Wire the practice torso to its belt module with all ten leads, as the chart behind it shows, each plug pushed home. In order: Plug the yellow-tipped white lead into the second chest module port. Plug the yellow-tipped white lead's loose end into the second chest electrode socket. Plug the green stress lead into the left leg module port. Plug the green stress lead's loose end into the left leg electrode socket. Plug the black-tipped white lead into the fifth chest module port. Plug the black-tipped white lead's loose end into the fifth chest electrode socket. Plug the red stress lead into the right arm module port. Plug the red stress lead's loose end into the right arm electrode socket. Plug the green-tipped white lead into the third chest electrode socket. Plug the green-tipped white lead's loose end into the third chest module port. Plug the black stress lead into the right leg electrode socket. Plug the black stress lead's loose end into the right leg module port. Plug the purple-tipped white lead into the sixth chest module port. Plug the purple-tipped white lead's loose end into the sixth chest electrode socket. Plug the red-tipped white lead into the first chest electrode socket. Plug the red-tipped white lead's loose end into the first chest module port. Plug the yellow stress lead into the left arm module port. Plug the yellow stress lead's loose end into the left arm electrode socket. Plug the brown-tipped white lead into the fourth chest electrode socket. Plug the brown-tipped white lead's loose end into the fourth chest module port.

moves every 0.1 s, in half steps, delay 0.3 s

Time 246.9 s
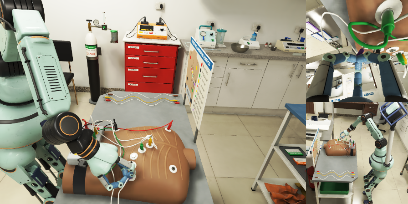C530 R487626354566575504552450569000t500491632i507502631m495506635e408519402

R503510508
R503510508
R504510510
R505512511
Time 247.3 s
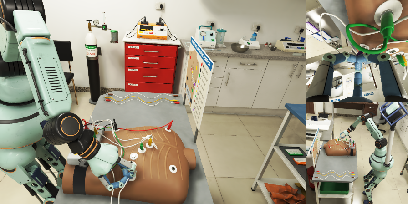C530 R487627354566575504552450569000t500491632i507502630m495506635e408519402

R505512511
R505512511
hold
hold
